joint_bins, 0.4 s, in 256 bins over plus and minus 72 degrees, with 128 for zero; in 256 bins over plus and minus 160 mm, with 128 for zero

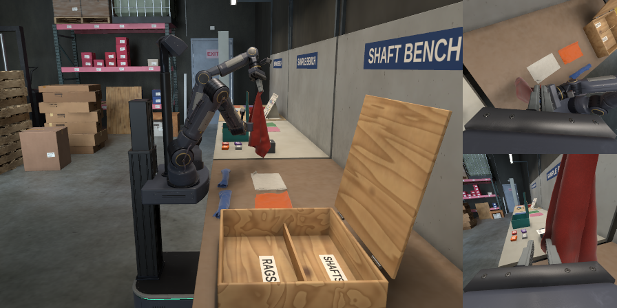R joints -17 33 22 118 125 35 -166, 387 188 1050, 24 97 -11, 97 -24 0, 24. L joints -39 19 -45 49 23 105 -30, 467 179 1251, 18 -47 -86, -58 -76 29, 2. Torso joints 436. Base. Camera 296 -1852 1374, 0 97 -23, 100 0 -1

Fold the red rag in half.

128 128 128 128 128 128 128 55 128 128 128 128 128 128 128 0 128 128 128 128
